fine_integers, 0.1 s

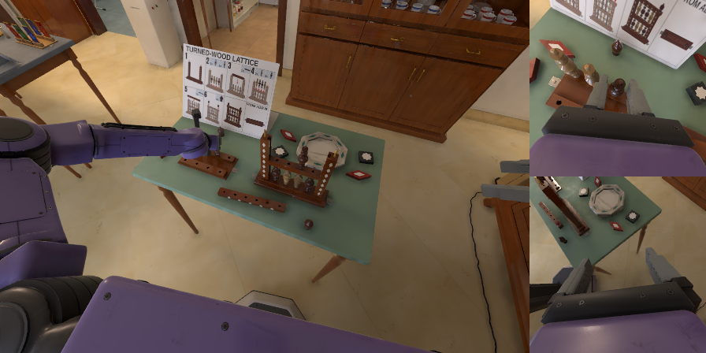R 495 -452 286, 45 54 -71, 76 -65 0, 94. L 639 317 97, 71 8 -70, 12 -99 0, 36. Base. Camera 120 14 696, 55 11 -83, 20 -98 0
49511,-45221,28615,-23966,-11107,-9851,9400,63879,31725,9715,-28530,-1662,-11912,3580,0,0,0

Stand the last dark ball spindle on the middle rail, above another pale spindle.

49527,-45222,28606,-23966,-11107,-9848,9400,63908,31626,9700,-28533,-1656,-11915,0,7,-2,-2
